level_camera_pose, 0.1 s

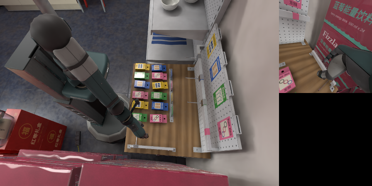R -30 792 135, 27 95 12, 43 -1 -90, 24, tips 16 20 124, 15 73 125, 7 44 74. Base. Camera 981, -7 91 41, 100 7 0
R492698284527595512543499410024t500500500i500500500m500500500 B500500500

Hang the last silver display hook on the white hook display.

R480707275535593512519505402023m500500499
